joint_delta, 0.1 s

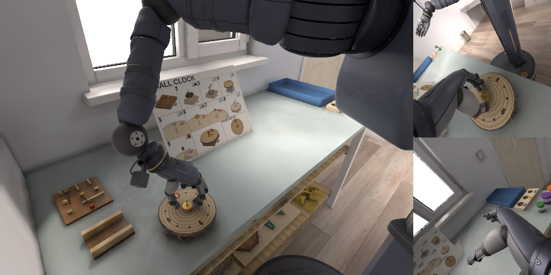R joints -25 32 16 133 66 -38 53, 435 -222 260, 36 88 -30, 92 -39 -3, 96, tips 15 -12 123, 21 106 124, 4 106 125, -13 107 122, -28 104 102. L joints 97 41 137 112 -110 -63 140, 123 435 62, -1 0 -100, -6 100 0, 33, tips 14 -23 124, 24 -71 125, 6 -71 125, -10 -42 63, -22 -39 56. Torso joints 742. Base. Camera -274 444 497, 84 -13 -52, -15 -99 0

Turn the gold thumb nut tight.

R500500501501500499501500 L525593489525605452586499t500500500i500500500m500500500r500501501l500500502 B500500500
